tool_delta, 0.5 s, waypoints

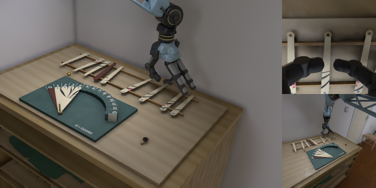R 132 635 1140, 2 100 -3, 79 -4 -62, 15, tips 0 -21 158, 30 124 157, 0 18 160, -30 124 157. Camera 1472, 4 52 85, 100 -7 0

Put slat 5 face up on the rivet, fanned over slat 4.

R494496531500500501501t500500500i500500500m500500500r500500500
